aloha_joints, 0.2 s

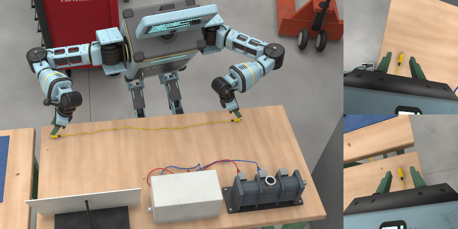R joints 135 106 -102 131 -118 109 -60, 287 -582 67, -10 -49 -86, -98 19 1, 50. L joints 128 44 -97 123 81 -112 158, 442 266 70, 8 48 -87, 99 -16 0, 49. Torso joints 325. Base. Camera 1615 -511 1677, -60 22 -77, 31 95 3
[2.238, 0.764, -1.700, 2.150, 1.414, -1.956, 2.761, 0.44, 2.359, 1.855, -1.786, 2.278, -2.066, 1.904, -1.040, 0.45, 0.325, 0.000, 0.000, 0.000]

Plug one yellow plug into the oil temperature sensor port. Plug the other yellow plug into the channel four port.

[2.231, 0.761, -1.705, 2.146, 1.404, -1.950, 2.761, 0.44, 2.353, 1.852, -1.792, 2.273, -2.071, 1.894, -1.037, 0.45, 0.324, 0.000, 0.000, 0.000]
